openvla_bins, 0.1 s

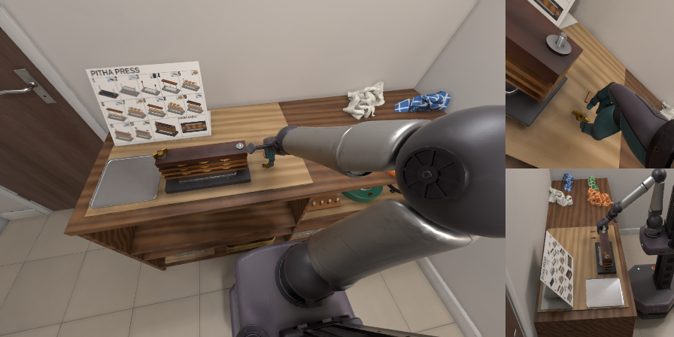R 62 -34 708, 0 61 79, -20 -78 60, 15, tips 15 26 124, 16 68 126, 6 43 74, -10 40 66, -21 39 59. Base. Camera 600, 0 -61 -79

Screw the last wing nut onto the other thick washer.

128 128 128 128 128 128 39 128 128 128 128 128 128 128 128 128 128 128 128 128 128 128 128 128 128
